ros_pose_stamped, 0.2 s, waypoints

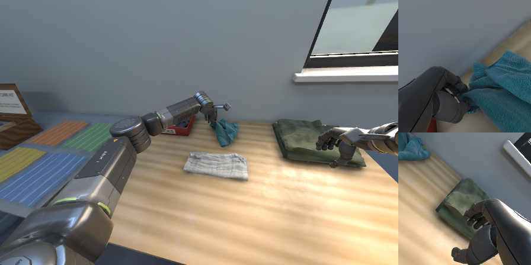R 590 -162 933, 9 3 -100, 93 35 9, 52, tips 15 14 124, 21 80 125, 4 80 125, -12 80 122, -28 82 109. L 739 296 850, 9 2 -100, -98 -17 -9, 1, tips 17 -45 121, 21 -61 125, 4 -60 125, -12 -55 122, -27 -57 109. Base. Head 28 30. Camera 156 43 1280, 68 41 -61, 47 -88 -8
right_pose: {position: {x: 0.5905, y: -0.1618, z: 0.9328}, orientation: {x: 0.571, y: 0.820, z: 0.037, w: 0.026}}
right_gripper: {position: 0.0518}
right_thumb: {thumb_x: 0.0147, thumb_y: 0.0136, thumb_z: 0.1242}
right_index: {index_x: 0.0211, index_y: 0.0804, index_z: 0.1253}
right_middle: {middle_x: 0.0038, middle_y: 0.0804, middle_z: 0.1251}
right_ring: {ring_x: -0.0124, ring_y: 0.0805, ring_z: 0.1218}
right_little: {little_x: -0.0277, little_y: 0.0824, little_z: 0.1092}
left_pose: {position: {x: 0.7394, y: 0.2964, z: 0.8499}, orientation: {x: -0.764, y: 0.643, z: -0.028, w: 0.034}}
left_gripper: {position: 0.0006}
left_thumb: {thumb_x: 0.0170, thumb_y: -0.0448, thumb_z: 0.1207}
left_index: {index_x: 0.0210, index_y: -0.0609, index_z: 0.1253}
left_middle: {middle_x: 0.0035, middle_y: -0.0599, middle_z: 0.1249}
left_ring: {ring_x: -0.0124, ring_y: -0.0549, ring_z: 0.1219}
left_little: {little_x: -0.0271, little_y: -0.0572, little_z: 0.1092}
base: {forward: 0.0000, left: 0.0000, turn_left: 0.000}
head: {pan: 0.491, tilt: 0.519}

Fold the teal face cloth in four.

right_pose: {position: {x: 0.5906, y: -0.1615, z: 0.9322}, orientation: {x: 0.571, y: 0.820, z: 0.037, w: 0.026}}
right_gripper: {position: 0.0521}
right_thumb: {thumb_x: 0.0147, thumb_y: 0.0135, thumb_z: 0.1242}
right_index: {index_x: 0.0211, index_y: 0.0806, index_z: 0.1254}
right_middle: {middle_x: 0.0039, middle_y: 0.0808, middle_z: 0.1250}
right_ring: {ring_x: -0.0124, ring_y: 0.0807, ring_z: 0.1218}
right_little: {little_x: -0.0277, little_y: 0.0821, little_z: 0.1092}
left_pose: {position: {x: 0.7374, y: 0.2948, z: 0.8695}, orientation: {x: -0.764, y: 0.643, z: -0.036, w: 0.044}}
left_gripper: {position: 0.0000}
left_thumb: {thumb_x: 0.0190, thumb_y: -0.0670, thumb_z: 0.1085}
left_index: {index_x: 0.0201, index_y: -0.0427, index_z: 0.1176}
left_middle: {middle_x: 0.0042, middle_y: -0.0505, middle_z: 0.1207}
left_ring: {ring_x: -0.0124, ring_y: -0.0539, ring_z: 0.1219}
left_little: {little_x: -0.0271, little_y: -0.0562, little_z: 0.1092}
base: {forward: -0.0001, left: 0.0000, turn_left: 0.000}
